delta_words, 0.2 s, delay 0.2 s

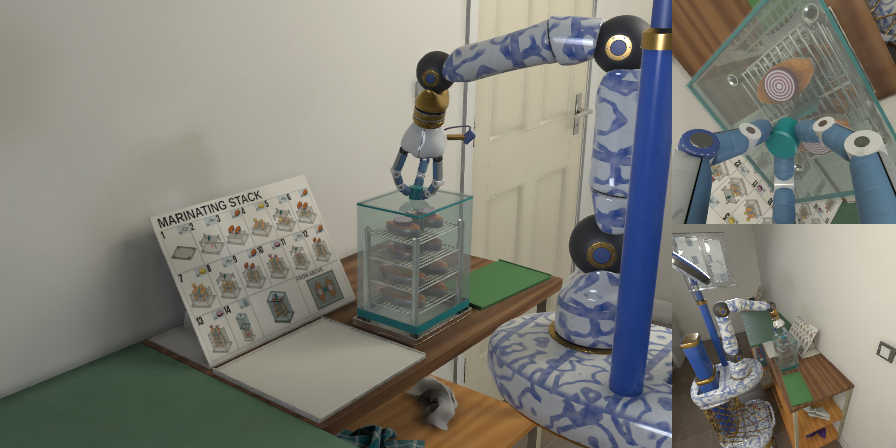R 155 419 1537, -10 95 29, -31 25 -92, 22, tips 0 -20 146, 16 10 146, -16 9 146. Base. Camera 704, 0 30 95, 100 1 0

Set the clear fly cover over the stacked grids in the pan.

R down 4 close 15t501525487i471482478m528480478 B500500500
